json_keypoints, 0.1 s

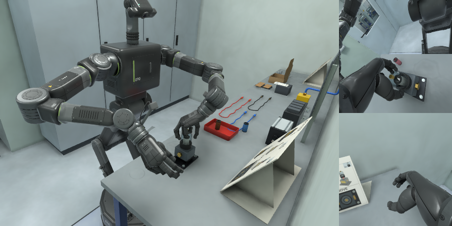R 536 -306 1048, 42 58 -69, 81 -59 0, 50, tips 15 14 124, 24 79 125, 6 79 125, -10 41 66, -21 39 59. L 420 -65 995, 1 1 -100, 73 68 2, 57, tips 14 -11 124, 23 -84 125, 6 -82 125, -10 -40 61, -22 -40 55. Base. Camera 844 -752 1516, -55 70 -46, 77 64 6
{"right": {"points": [485.6, -376.0, 1131.4, 507.9, -285.3, 1048.3, 564.8, -326.5, 1048.3], "thumb": [14.8, 13.9, 124.3], "index": [23.8, 79.0, 125.4], "middle": [6.4, 79.4, 125.1], "ring": [-9.8, 40.5, 66.1], "little": [-21.0, 39.2, 59.4]}, "left": {"points": [418.5, -66.8, 1114.7, 448.0, -38.7, 995.4, 391.6, -91.5, 994.1], "thumb": [14.4, -10.6, 124.4], "index": [23.5, -83.8, 125.4], "middle": [5.7, -82.0, 125.4], "ring": [-9.8, -39.9, 61.4], "little": [-21.9, -40.3, 54.9]}, "base": [0.0, 0.0, 0.000]}

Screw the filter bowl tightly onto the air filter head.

{"right": {"points": [485.3, -376.8, 1131.0, 507.6, -286.1, 1047.8, 564.5, -327.4, 1047.8], "index": [23.5, 78.5, 125.4], "middle": [6.4, 79.8, 125.1], "ring": [-9.9, 40.5, 65.5], "little": [-20.7, 39.3, 59.5]}, "left": {"points": [418.7, -65.5, 1115.7, 431.3, -28.8, 995.8, 407.9, -101.8, 995.5], "thumb": [14.5, -11.0, 124.4], "index": [23.5, -83.4, 125.4], "middle": [6.6, -82.0, 125.4], "ring": [-10.3, -40.2, 63.9], "little": [-21.7, -40.4, 57.4]}, "base": [0.1, 0.0, 0.000]}
